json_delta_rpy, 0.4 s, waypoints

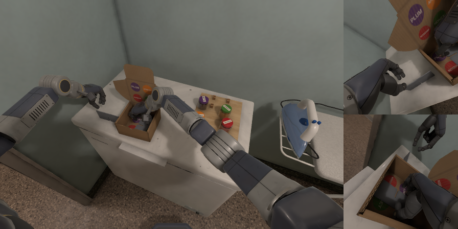R 595 151 32, 0 1 -100, 36 93 1, 30, tips 16 15 107, 16 76 108, 6 44 74, -10 41 66, -22 39 60. L 635 342 119, 5 7 -100, -94 33 -3, 15, tips 15 -32 125, 23 -62 126, 6 -62 126, -10 -40 66, -21 -39 59. Base. Head 0 49. Camera 112 2 659, 65 0 -76, 0 -100 0

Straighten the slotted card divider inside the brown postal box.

{"right": {"position": {"x": 0.1, "y": -0.1, "z": -0.1}, "grip": 0.20, "thumb": {"thumb_x": 1.2, "thumb_y": 6.9, "thumb_z": -0.9}, "index": {"index_x": 0.6, "index_y": -7.6, "index_z": -0.4}, "middle": {"middle_x": 0.0, "middle_y": 0.0, "middle_z": 0.1}, "ring": {"ring_x": 0.0, "ring_y": 0.0, "ring_z": 0.1}, "little": {"little_x": 0.2, "little_y": 0.0, "little_z": 0.1}}, "left": {"position": {"x": -0.1, "y": -0.1, "z": 0.0}, "thumb": {"thumb_x": 0.0, "thumb_y": 0.4, "thumb_z": 0.0}, "index": {"index_x": 0.0, "index_y": -0.7, "index_z": 0.0}, "middle": {"middle_x": 0.0, "middle_y": 0.1, "middle_z": 0.0}, "ring": {"ring_x": -0.1, "ring_y": 0.1, "ring_z": -0.1}, "little": {"little_x": 0.3, "little_y": -0.2, "little_z": -0.3}}, "base": {"forward": -0.2, "left": 0.3, "turn_left": 0.0}, "head": {"pan": 0.1, "tilt": -0.1}}
